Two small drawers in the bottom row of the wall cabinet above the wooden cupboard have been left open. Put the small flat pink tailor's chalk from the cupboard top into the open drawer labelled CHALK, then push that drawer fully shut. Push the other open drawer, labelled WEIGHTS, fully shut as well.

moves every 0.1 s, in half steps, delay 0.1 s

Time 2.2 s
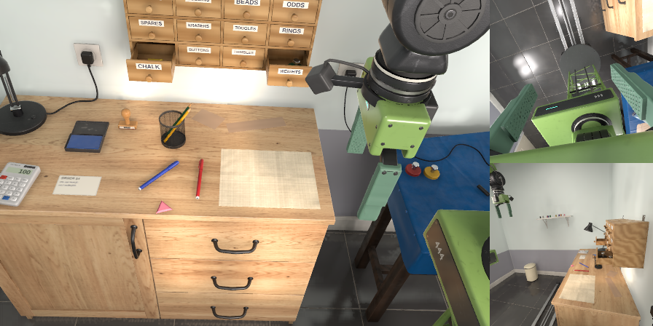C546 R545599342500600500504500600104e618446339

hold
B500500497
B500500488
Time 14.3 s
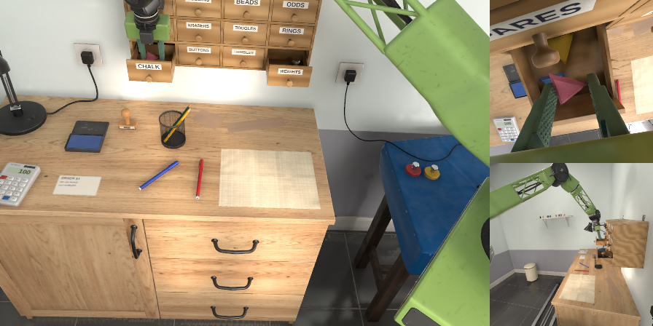C546 R444674515500598521600500502041e514539445

R500526500
R500510500500500500510
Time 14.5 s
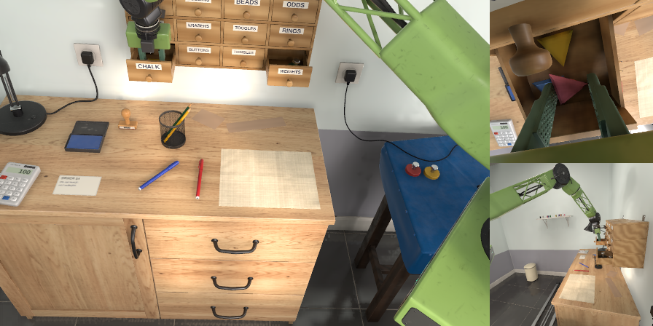C546 R444679515499598521600500502041e512542446

R500502500500500500509
hold
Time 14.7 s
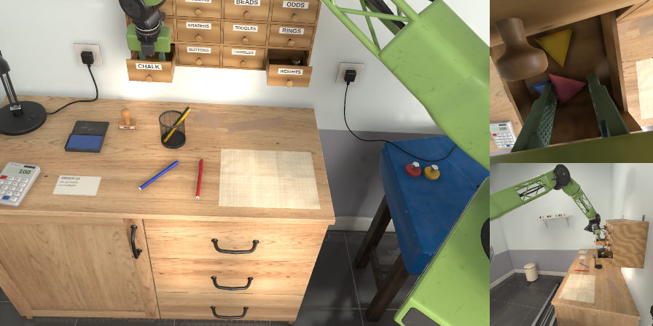C546 R444680515499598521600500502042e512543447

hold
hold
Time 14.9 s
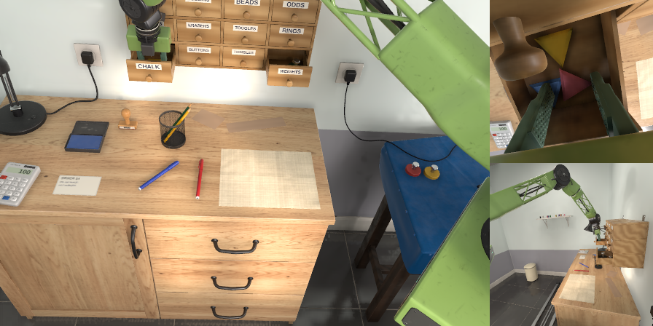C546 R444681515499598521600500502050e512543447

hold
R500480500
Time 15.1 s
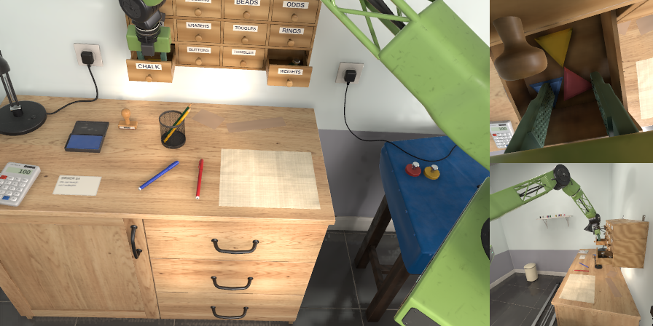C546 R444681515499598521600500502050e512543447

R499456498
R500430494
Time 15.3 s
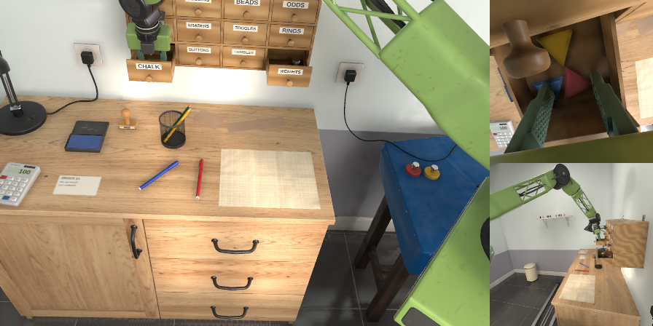C546 R444678515499598521600500502050e512542446

R500420485500500500460
R499434467500500500460
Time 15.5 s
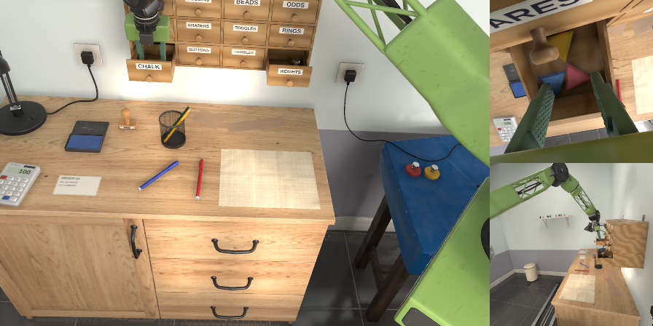C546 R444670514499598521600500502050e514538445

R499454446502500499460
R498480423504500499465
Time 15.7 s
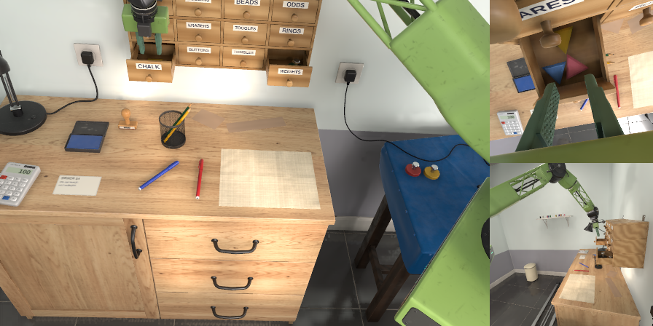C546 R444664510499598521600501502028e516532441

R497498411
R495522420502500499500
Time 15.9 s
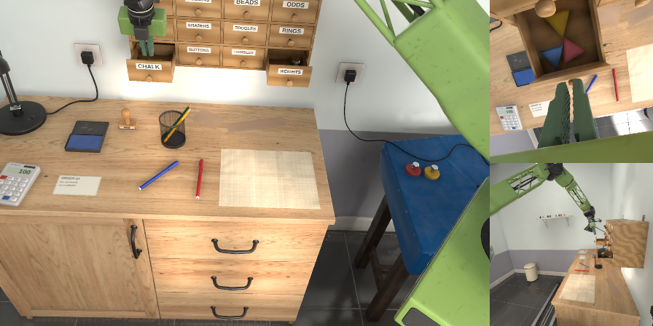C546 R444662501499597523600500502000e515527436

R497544442502500499500
R499570469
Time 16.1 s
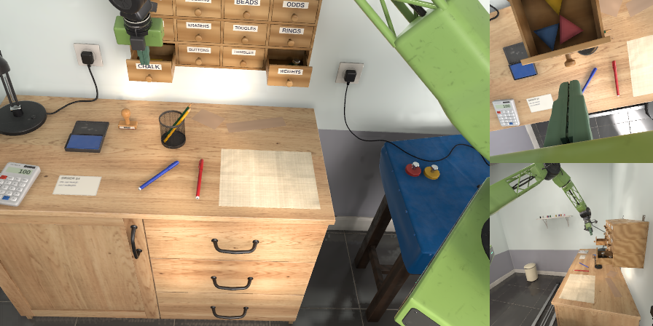C546 R443665493499597524600500502000e514524431

R500582492
R498574515
